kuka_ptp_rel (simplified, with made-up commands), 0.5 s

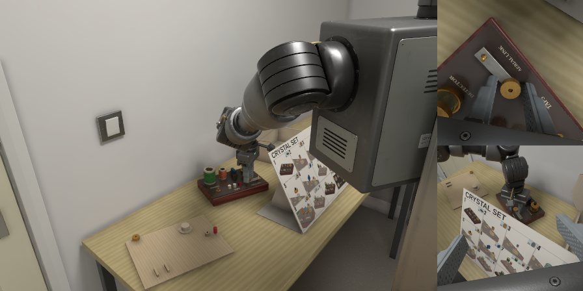R joints 53 52 -38 123 -64 5 -111, 494 -161 401, 25 80 -54, 97 -21 14, 110. L joints 52 1 -30 35 -74 -65 138, 602 127 65, 0 0 -100, -72 69 0, 32. Torso joints 891. Base. Camera -420 532 709, 87 -25 -42, -29 -96 -3

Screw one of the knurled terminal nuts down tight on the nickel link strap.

R: PTP_REL {A1 0.04, A2 0.01, A3 0.02, A4 0.05, A5 -0.02, A6 0.01, A7 0.07}
L: PTP_REL {A1 -2.69, A2 -1.14, A3 8.31, A4 2.18, A5 2.05, A6 -7.50, A7 9.23}
L: GRIP(21.0)
